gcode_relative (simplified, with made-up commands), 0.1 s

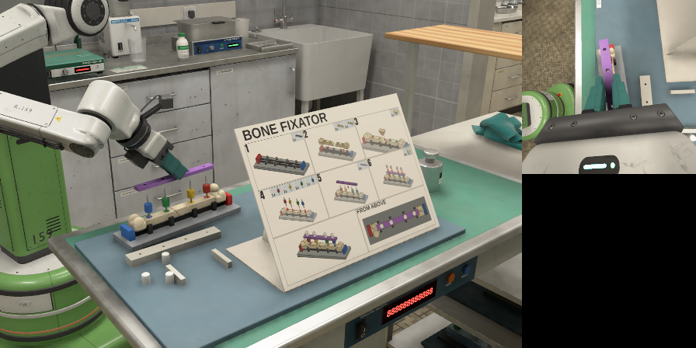R 674 -16 141, 6 66 -75, 100 -9 0, 17. Base. Camera 1583 -734 599, -63 68 -38, 73 68 0

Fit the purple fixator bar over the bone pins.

G91 G1 X0.4 Y0.2 Z-2.1 A0.0 B0.0 C0.0 S0.0
